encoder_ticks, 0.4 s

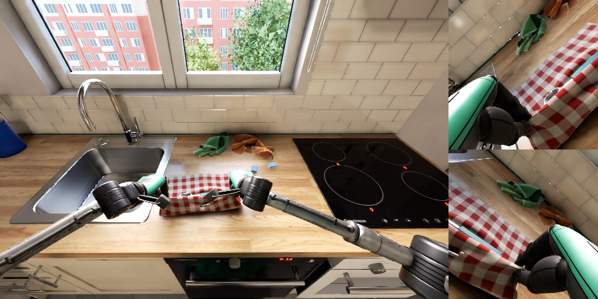R joints 37 35 -65 115 9 -72 64, 452 -35 219, 15 6 -99, 98 14 16, 0, tips 15 40 125, 21 52 126, 3 48 126, -13 47 122, -28 49 109. L joints 8 58 -32 125 21 -55 48, 433 203 218, 14 -5 -99, -98 14 -15, 0, tips 9 -41 124, 18 -50 125, 2 -51 128, -12 -47 122, -28 -49 109. Torso joints 403. Base. Head 0 39. Camera 90 0 713, 77 0 -64, 0 -100 0
2473,2451,1309,3358,2147,1225,2772,0,15,40,125,21,52,126,3,48,126,-13,47,122,-28,49,109,2137,2713,1686,3471,2292,1418,2589,0,9,-41,124,18,-50,125,2,-51,128,-12,-47,122,-28,-49,109,403,0,0,2048,2048,2491

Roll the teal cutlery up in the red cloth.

2471,2452,1307,3361,2133,1228,2777,0,18,66,113,20,38,120,5,40,121,-13,48,122,-28,50,109,2128,2718,1692,3473,2282,1435,2593,0,18,-65,114,20,-35,119,5,-41,122,-12,-47,122,-28,-49,109,403,0,0,2048,2050,2492
